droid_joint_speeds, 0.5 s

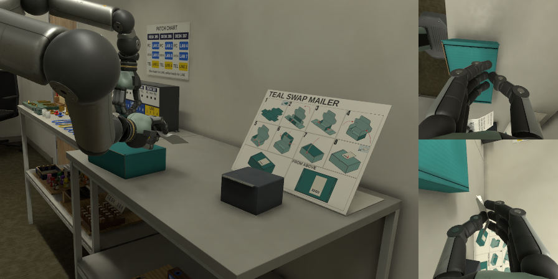R joints 71 66 -116 124 38 -27 64, 594 -178 150, 89 42 -19, 19 5 98, 0, tips 0 -9 145, 23 2 146, 0 5 147, -23 2 145. L joints 110 5 -122 63 -73 33 -31, 638 73 162, -3 0 -100, 100 4 -3, 0, tips 0 9 145, 23 -3 146, 0 -6 147, -23 -3 146. Torso joints 750. Base. Camera 19 -1036 367, 65 72 -22, 75 -66 4

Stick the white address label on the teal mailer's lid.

[-0.24, -0.70, 0.07, -0.01, 0.54, -0.51, -0.56, 1.00, 0.000, 0.000, 0.000, 0.000, 0.000, 0.000, 0.000, -0.004, -0.002, 0.000, 0.000, 0.000, 0.00, 0.00, 0.00, 0.00, 0.00, 0.00, 0.00, 1.00, 0.000, 0.000, 0.000, 0.000, 0.000, 0.000, 0.000, 0.000, 0.000, 0.000, 0.000, 0.000, 0.001, 0.000, 0.000, 0.000]
